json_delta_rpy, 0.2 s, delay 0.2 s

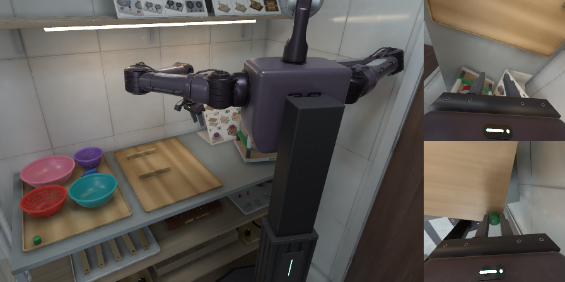R 462 -355 219, 0 0 -100, 23 -97 0, 23. L 506 235 233, 18 -28 -94, 85 53 0, 42. Base. Camera -771 407 823, 86 -16 -48, -17 -98 2

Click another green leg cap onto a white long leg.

{"right": {"position": {"x": -0.5, "y": 0.9, "z": -5.2}, "grip": 0.01}, "left": {"position": {"x": -0.3, "y": 0.5, "z": 0.1}}}
